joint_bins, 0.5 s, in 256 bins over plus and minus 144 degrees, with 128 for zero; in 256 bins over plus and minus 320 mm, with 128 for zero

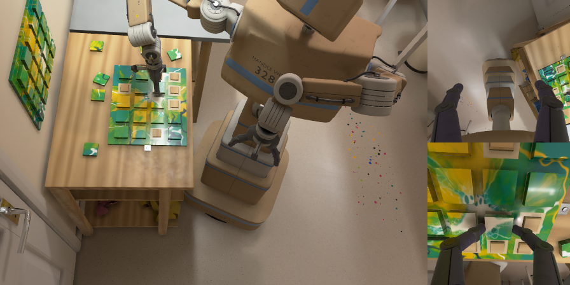R joints 75 104 -113 136 -59 -18 -90, 103 -438 32, -5 10 -99, -91 -42 1, 45, tips 0 -31 146, 0 30 147. L joints 132 -12 -108 81 -70 44 -86, 346 -3 295, 0 0 -100, 0 -100 0, 126, tips 0 75 146, 0 -74 147. Torso joints 524. Base. Camera 892 -63 1328, -45 -6 -89, -38 92 14

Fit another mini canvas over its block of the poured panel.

128 127 127 127 129 128 127 60 128 128 128 128 128 128 128 128 128 128 128 128 128 255 128 128 128 128 128 128 128 128 128 128
